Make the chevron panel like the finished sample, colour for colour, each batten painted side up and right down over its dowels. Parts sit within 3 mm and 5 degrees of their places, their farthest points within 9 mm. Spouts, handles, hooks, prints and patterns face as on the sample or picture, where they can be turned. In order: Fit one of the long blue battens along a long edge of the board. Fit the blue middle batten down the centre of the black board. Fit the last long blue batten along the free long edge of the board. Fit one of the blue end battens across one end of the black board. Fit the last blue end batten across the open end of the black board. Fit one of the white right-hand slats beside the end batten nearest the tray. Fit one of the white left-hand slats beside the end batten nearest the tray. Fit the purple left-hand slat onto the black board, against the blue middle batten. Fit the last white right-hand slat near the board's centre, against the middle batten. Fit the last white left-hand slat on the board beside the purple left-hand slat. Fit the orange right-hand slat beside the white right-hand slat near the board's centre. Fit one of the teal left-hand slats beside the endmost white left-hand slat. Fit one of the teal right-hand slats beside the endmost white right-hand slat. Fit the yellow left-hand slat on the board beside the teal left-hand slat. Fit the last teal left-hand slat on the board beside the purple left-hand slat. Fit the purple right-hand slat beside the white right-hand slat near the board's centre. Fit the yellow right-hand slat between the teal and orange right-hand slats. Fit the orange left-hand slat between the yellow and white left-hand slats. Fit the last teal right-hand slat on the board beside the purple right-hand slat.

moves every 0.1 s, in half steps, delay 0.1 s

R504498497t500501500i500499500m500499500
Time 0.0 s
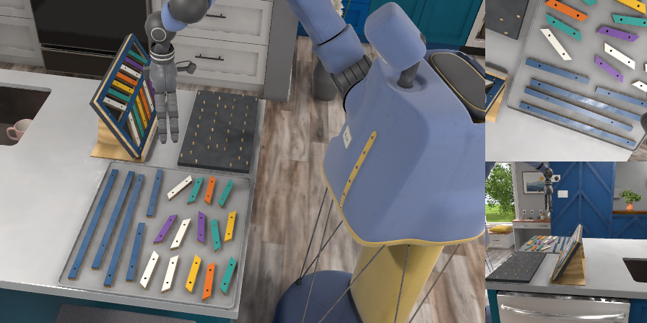C543 R463725536500600499521499402152t500408677i515590678m485590678e518625633

R504498497500494500500t500509500i500491500m500491500
R502496500500486500500t500512500i500488500m500488500
R502496500500472500500t500511499i500489499m500489499
R504496497500454500500t500508499i500490499m500490499
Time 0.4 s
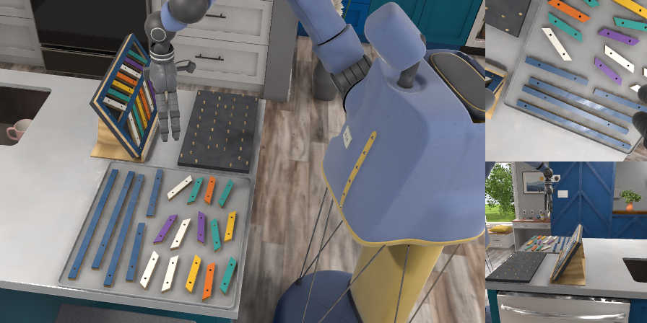C543 R463725536500600499529499404138t500419677i515579679m485579679e518625633

R504498497500438502500t500506500i500489500m500489500e513486491
R504498497500426502500t500506500i500488500m500488500
R504498499500416500500t500506500i500488500m500488500e517484491
R504498499500410500500t500507500i500488500m500488500
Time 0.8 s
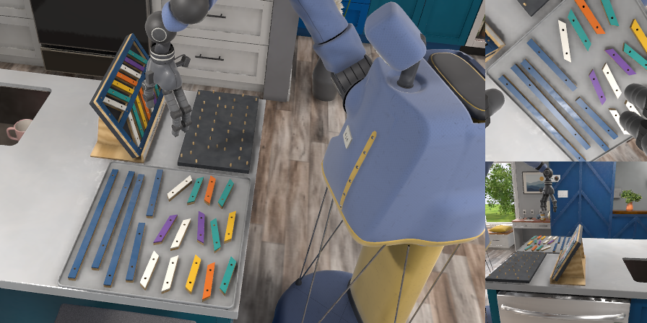C543 R463725536500600499572500431115t500427677i515565678m485565678e521622632

R504498497500412500500t500508500i500488500m500488500e500500498
R502498498500414500500t500509500i500488500m500488500
R502498500500424500500t500509500i500488500m500488500e485514507
R504496497500436502500t500509500i500488500m500488500e482518512
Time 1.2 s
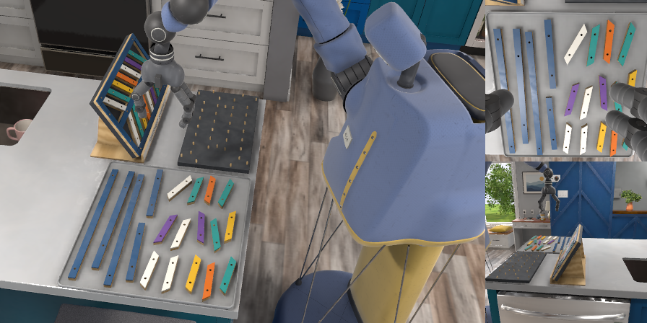C543 R463725536500600499600500491091t500437677i515551678m485551678e523620630

R502498498500450500500t500510500i500488500m500488500
R504496497500468500500t500510500i500488500m500488500
R506496497500484500500t500511500i500488500m500488500
R504498499500494500500t500512500i500488500m500488500
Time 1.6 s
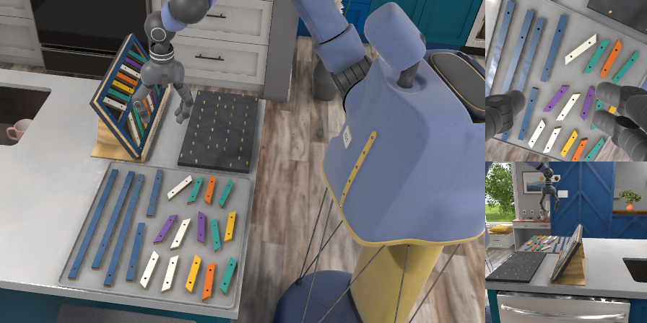C543 R463725536500600499597500524064t500450677i515536678m485536678e522621631

Rt500512500i500488500m500488500
Rt500512500i500495500m500495500
Rt500512500i500495500m500495500
Rt500513500i500497500m500497500
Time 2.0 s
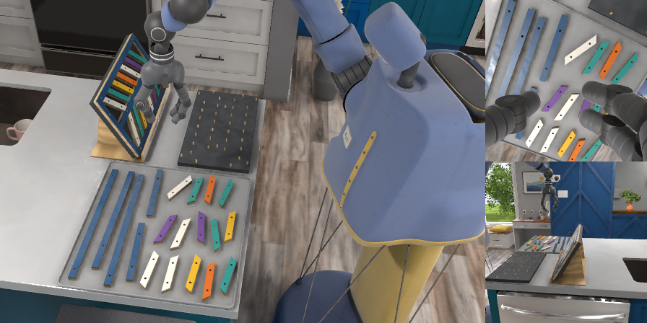C543 R463725536500600499597500525038t500465677i515525678m485525678e522621631

R506496497t500501500i500498500m500498500
R507494495t500507497i500492498m500492498
Rt500505500i500499500m500499500
Rt500509498i500495498m500495498
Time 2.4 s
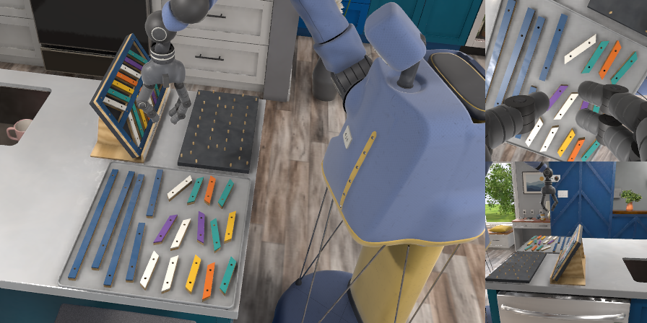C543 R463724536500600499597500525023t500474675i515519677m485519677e522621631

Rt500498501i500503501m500503501
Rt500500501
Rt500499501
B500503498
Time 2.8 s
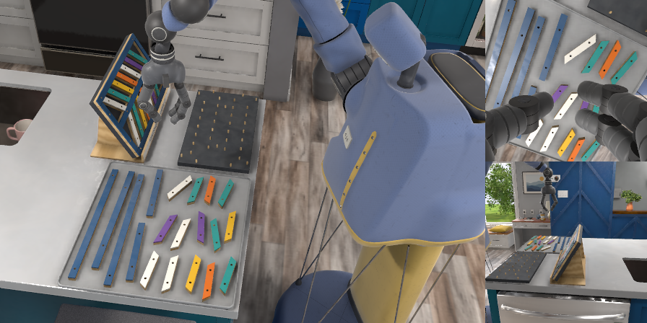C543 R463724536500600499597500525022t500476676i515521678m485521678e522621631

B499511494
R505496495 B499522489
B499532484
B499541479
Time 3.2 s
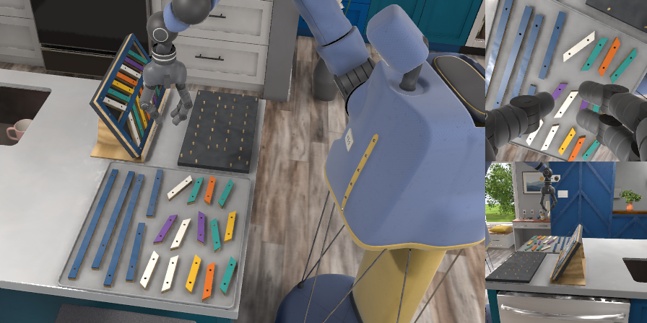C543 R465724534500600499597500523022t500477676i515521678m485521678e525621628

B498548476
B498555472
B498560469
B499564467
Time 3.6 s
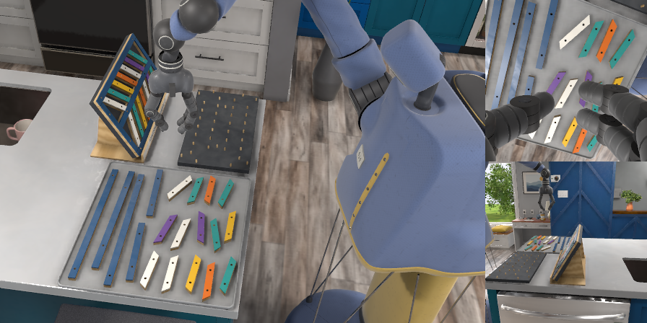C543 R470724525500600499599500515022t500477676i515521678m485521678e536621616

B499566467
B498566467
B498566467
B498561469
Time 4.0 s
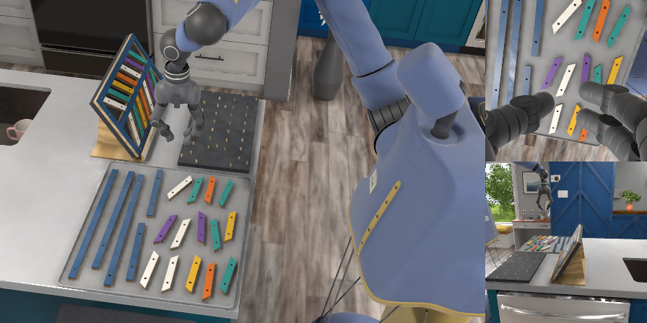C543 R474724514500600499600500505022t500477676i515521678m485521678e550621597

B498558471
B499551474
B499543478
B499535482
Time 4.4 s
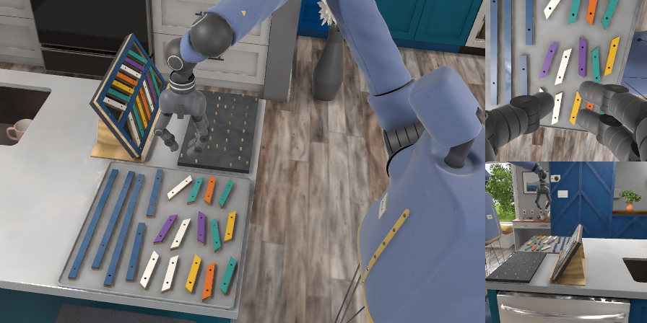C543 R478724504500600499600500496022t500477676i515521678m485521678e561621581

B499526487
B499516492
hold
hold
